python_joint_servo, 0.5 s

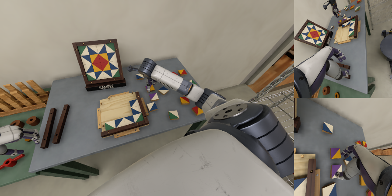R joints 28 43 -29 105 20 -105 74, 523 -357 882, -14 5 -99, 62 -78 -13, 64, tips 15 7 124, 24 86 125, 6 86 125, -10 41 66, -21 39 59. L joints 65 70 -72 106 107 -60 -49, 479 270 961, 0 1 -100, -26 97 1, 38, tips 15 -20 125, 24 -74 125, 6 -73 125, -10 -40 66, -21 -39 59. Torso joints 729. Base. Head -35 52. Camera 111 -42 1433, 50 -35 -79, -57 -82 0
right.servo_j([0.482, 0.749, -0.503, 1.835, 0.356, -1.827, 1.292])
right.gripper.move(0.064)
right.move_thumb(0.015, 0.007, 0.124)
right.move_index(0.024, 0.086, 0.125)
right.move_middle(0.006, 0.086, 0.125)
right.move_ring(-0.010, 0.041, 0.066)
right.move_little(-0.021, 0.039, 0.059)
left.servo_j([1.134, 1.226, -1.259, 1.847, 1.869, -1.048, -0.848])
left.gripper.move(0.038)
left.move_thumb(0.015, -0.020, 0.125)
left.move_index(0.024, -0.074, 0.125)
left.move_middle(0.006, -0.073, 0.125)
left.move_ring(-0.010, -0.040, 0.066)
left.move_little(-0.021, -0.039, 0.059)
torso.move(0.729)
base.move(0.000, 0.000, 0.000)
head.move(-0.603, 0.915)

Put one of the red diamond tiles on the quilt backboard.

right.servo_j([0.506, 0.843, -0.414, 1.577, 0.351, -1.684, 1.280])
left.move_little(-0.021, -0.039, 0.060)
head.move(-0.601, 0.916)
